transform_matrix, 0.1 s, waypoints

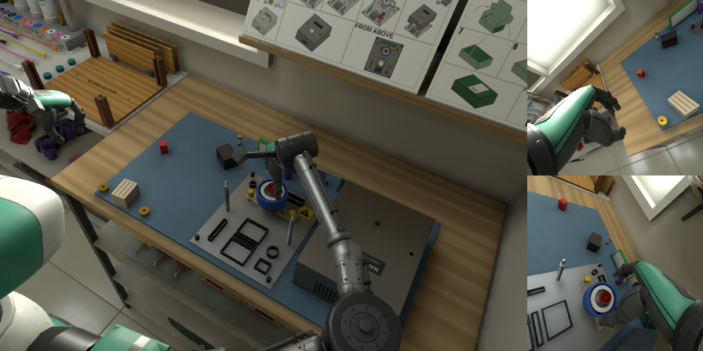R 603 -222 122, -2 -2 -100, 88 47 -2, 82, tips 15 -2 125, 24 95 126, 6 95 126, -10 41 65, -21 39 60. L 518 268 170, 0 -1 -100, -99 16 0, 34, tips 15 -22 124, 24 -71 125, 6 -72 126, -10 -40 66, -22 -39 59. Base. Camera 20 -381 811, 63 20 -75, 34 -94 4
right matrix: -0.466 0.885 -0.016 0.603 0.885 0.466 -0.023 -0.222 -0.013 -0.024 -1.000 0.122; gripper: 0.082; thumb: 0.015 -0.002 0.125; index: 0.024 0.095 0.126; middle: 0.006 0.095 0.126; ring: -0.010 0.041 0.065; little: -0.021 0.039 0.060
left matrix: -0.164 -0.986 -0.005 0.518 -0.986 0.165 -0.005 0.268 0.006 0.004 -1.000 0.170; gripper: 0.034; thumb: 0.015 -0.022 0.124; index: 0.024 -0.071 0.125; middle: 0.006 -0.072 0.126; ring: -0.010 -0.040 0.066; little: -0.022 -0.039 0.059
base: 0.000 0.000 0.000

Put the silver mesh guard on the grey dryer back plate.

right matrix: -0.395 0.919 -0.001 0.620 0.918 0.394 -0.049 -0.232 -0.044 -0.020 -0.999 0.129; gripper: 0.067; thumb: 0.015 0.008 0.125; index: 0.024 0.086 0.126; middle: 0.006 0.084 0.126; little: -0.022 0.039 0.059
left matrix: -0.149 -0.989 -0.009 0.518 -0.989 0.149 -0.004 0.268 0.005 0.009 -1.000 0.170; ring: -0.010 -0.040 0.065; little: -0.021 -0.039 0.059
base: 0.000 0.000 0.001
